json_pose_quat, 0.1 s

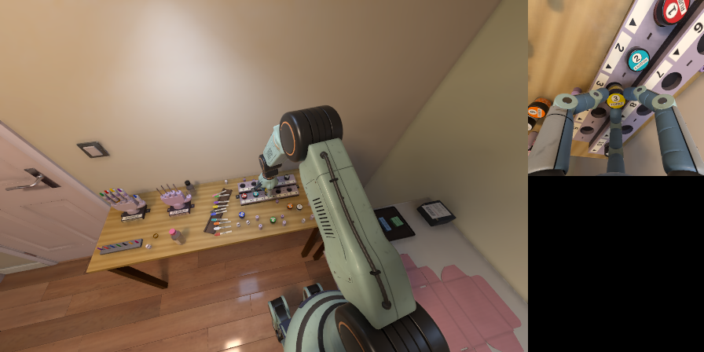R 549 12 743, 14 -1 -99, 99 -9 14, 24, tips 0 -20 146, 18 10 146, -18 10 147. Base. Camera 46 187 1506, 61 -19 -77, -30 -95 0
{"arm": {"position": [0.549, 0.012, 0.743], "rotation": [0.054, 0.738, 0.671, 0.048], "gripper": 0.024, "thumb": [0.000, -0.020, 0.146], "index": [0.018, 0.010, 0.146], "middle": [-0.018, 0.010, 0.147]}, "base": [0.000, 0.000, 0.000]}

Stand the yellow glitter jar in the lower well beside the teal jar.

{"arm": {"position": [0.547, 0.013, 0.738], "gripper": 0.010, "thumb": [0.000, -0.012, 0.143], "index": [0.006, 0.003, 0.141], "middle": [-0.006, 0.003, 0.141]}}
